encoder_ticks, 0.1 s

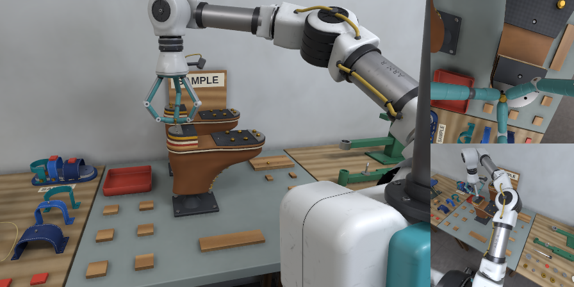R joints 130 2 -106 53 -58 96 71, 624 105 237, 0 0 -100, -93 37 0, 9, tips 0 -10 167, 10 6 167, -10 6 167. Torso joints 210. Base. Camera -76 247 485, 87 -32 -38, -34 -94 0
3523,2070,842,2653,1383,3144,2851,9,0,-10,167,10,6,167,-10,6,167,210,0,0,2048

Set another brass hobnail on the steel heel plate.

3518,2073,841,2662,1380,3136,2855,0,0,-9,166,7,5,166,-8,4,166,210,0,0,2048
